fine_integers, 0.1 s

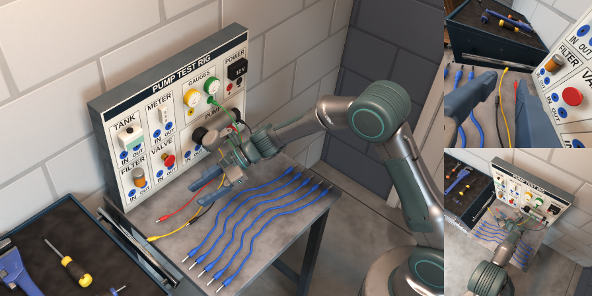R 627 284 1005, 32 81 -48, 95 -28 16, 39. Base. Camera -77 804 2057, 53 -47 -71, -67 -75 0
62746,28403,100538,-18111,-14953,-12139,3923,0,0,0

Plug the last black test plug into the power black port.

61948,29932,96993,-16473,-13929,-12634,3922,3,-5,-1
